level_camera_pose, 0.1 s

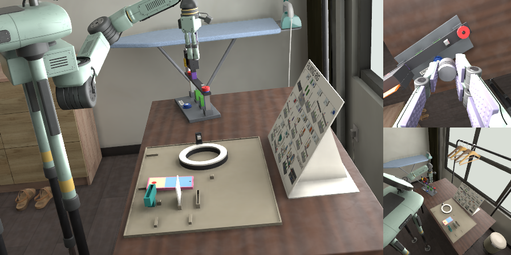R -41 463 1902, 1 100 -1, -33 0 -94, 25. Base. Camera 1497, -4 38 93, 99 11 0
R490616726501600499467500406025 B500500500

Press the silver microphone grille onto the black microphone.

R488613738501600500468500405016
